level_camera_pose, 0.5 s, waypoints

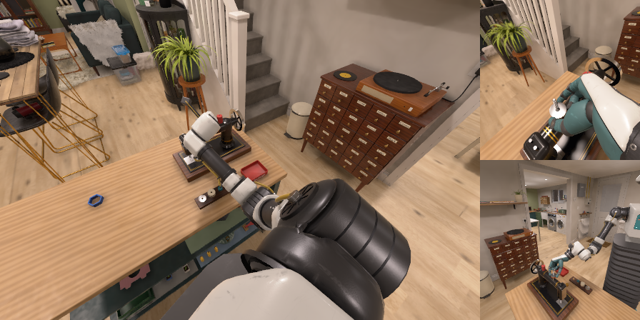R -181 509 641, -61 70 37, 52 0 86, 17, tips 15 24 125, 15 69 126, 6 43 74, -10 40 66, -21 39 59. Base. Head -49 49. Camera 731, 0 76 66, 100 0 0
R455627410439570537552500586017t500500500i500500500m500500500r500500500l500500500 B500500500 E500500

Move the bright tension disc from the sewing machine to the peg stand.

R455625410439570537552500586002t500504499i500493499m500500496r500500497l500500497
